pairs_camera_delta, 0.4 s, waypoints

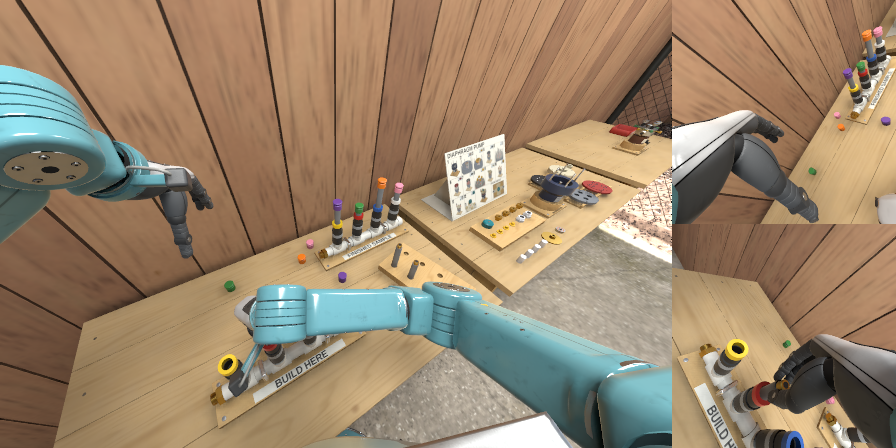R -153 228 470, 5 74 67, -77 -40 50, 14, tips 15 31 125, 21 59 125, 4 60 126. L -239 1 384, 0 73 68, 17 67 -72, 96, tips 15 12 123, 21 -106 124, 4 -106 125. Base. Camera 701, 0 -73 -68

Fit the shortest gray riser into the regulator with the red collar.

R: position x=+1 y=+11 z=+9 grip=-13 thumb thumb_x=-1 thumb_y=+8 thumb_z=-2 index index_x=-1 index_y=-4 index_z=-1 middle middle_x=+0 middle_y=-6 middle_z=-2 | L: position x=+0 y=+0 z=+0 | base forward=+0 left=+0 turn_left=+0.0
